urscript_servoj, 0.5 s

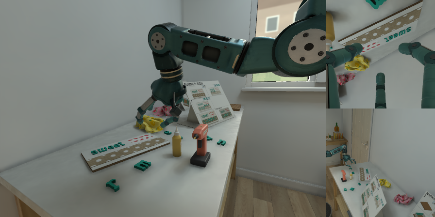R joints -54 18 92 -21 -111 -11, 417 347 167, 54 35 -76, 26 79 55, 72, tips 0 -44 153, 38 22 152, -39 22 153. Torso joints 809. Base. Camera -75 413 287, 96 -20 -19, -21 -98 -3
servoj([-0.9464, 0.3085, 1.5995, -0.3697, -1.9370, -0.1878])
rq_move(131)
set_thumb([0.000, -0.044, 0.153])
set_index([0.038, 0.022, 0.152])
set_middle([-0.039, 0.022, 0.153])
set_torso([0.809])
set_base([0.000, 0.000, 0.0000])

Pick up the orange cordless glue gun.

servoj([-0.7985, 0.1686, 1.8131, 0.0409, -1.8847, 0.3563])
set_middle([-0.039, 0.022, 0.152])
set_base([0.000, 0.000, -0.0002])
